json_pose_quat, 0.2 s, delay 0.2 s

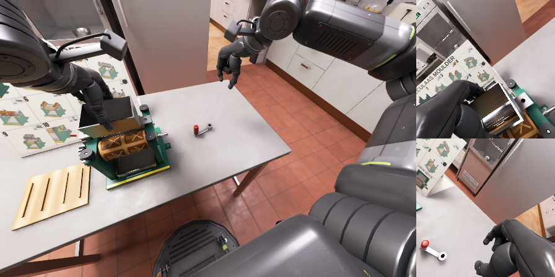R 504 -276 1012, -1 0 -100, 99 16 -1, 21, tips 15 22 124, 15 72 125, 6 44 74, -10 40 66, -21 39 59. L 472 75 1013, 0 0 -100, -100 2 0, 81, tips 15 1 125, 21 -97 126, 4 -94 125, -13 -95 121, -27 -91 109. Base. Camera 141 -34 1265, 53 -29 -80, -40 -91 6
{"right": {"position": [0.504, -0.276, 1.012], "rotation": [0.003, -0.647, -0.762, 0.001], "gripper": 0.021, "thumb": [0.015, 0.022, 0.124], "index": [0.015, 0.072, 0.125], "middle": [0.006, 0.044, 0.074], "ring": [-0.010, 0.040, 0.066], "little": [-0.021, 0.039, 0.059]}, "left": {"position": [0.472, 0.075, 1.013], "rotation": [0.000, -0.699, 0.715, 0.001], "gripper": 0.081, "thumb": [0.015, 0.001, 0.125], "index": [0.021, -0.097, 0.126], "middle": [0.004, -0.094, 0.125], "ring": [-0.013, -0.095, 0.121], "little": [-0.027, -0.091, 0.109]}, "base": [0.000, 0.000, 0.000]}

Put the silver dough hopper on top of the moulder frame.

{"right": {"thumb": [0.015, 0.021, 0.125], "index": [0.015, 0.071, 0.125]}, "left": {"position": [0.469, 0.072, 1.013], "rotation": [-0.002, -0.699, 0.715, -0.004], "gripper": 0.066, "thumb": [0.015, -0.035, 0.123], "index": [0.021, -0.078, 0.127], "middle": [0.004, -0.081, 0.124], "ring": [-0.012, -0.088, 0.122], "little": [-0.028, -0.093, 0.108]}}
